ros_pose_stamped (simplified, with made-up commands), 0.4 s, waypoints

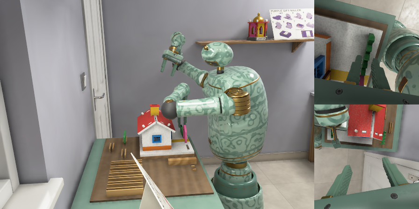R 365 -222 1194, 36 27 -89, 86 29 43, 62. L 300 -96 897, 0 0 -100, -100 2 0, 20. Base. Camera 566 1457 1479, -8 -96 -28, -100 9 -3
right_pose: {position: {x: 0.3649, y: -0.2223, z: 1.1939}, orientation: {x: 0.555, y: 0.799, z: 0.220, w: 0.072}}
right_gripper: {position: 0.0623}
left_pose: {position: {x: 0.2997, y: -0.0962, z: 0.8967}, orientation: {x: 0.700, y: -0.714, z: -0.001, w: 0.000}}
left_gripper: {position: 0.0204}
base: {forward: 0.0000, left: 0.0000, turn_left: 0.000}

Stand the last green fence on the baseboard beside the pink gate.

right_pose: {position: {x: 0.4055, y: -0.2069, z: 1.1724}, orientation: {x: 0.350, y: 0.917, z: 0.162, w: 0.099}}
right_gripper: {position: 0.0283}
left_pose: {position: {x: 0.3110, y: -0.0335, z: 0.9836}, orientation: {x: 0.687, y: -0.724, z: 0.057, w: -0.004}}
base: {forward: 0.0001, left: -0.0001, turn_left: 0.000}
